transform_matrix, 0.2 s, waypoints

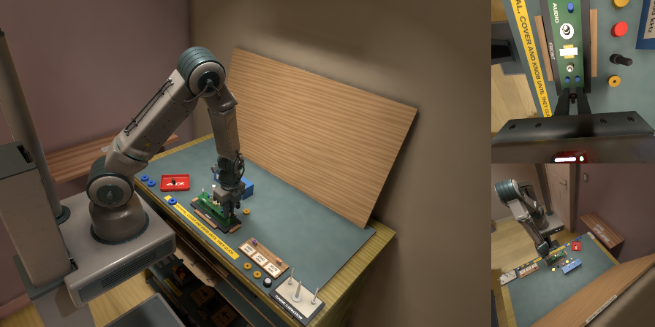R 416 -84 889, 0 -1 -100, 100 3 0, 12. Base. Camera -179 -739 1700, 59 58 -56, 73 -68 7
matrix: -0.027 1.000 0.005 0.416 1.000 0.027 -0.005 -0.084 -0.006 0.005 -1.000 0.889; gripper: 0.012
base: 0.000 0.000 0.000

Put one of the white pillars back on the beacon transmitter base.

matrix: -0.026 1.000 0.005 0.416 1.000 0.026 -0.005 -0.083 -0.005 0.004 -1.000 0.889; gripper: 0.026
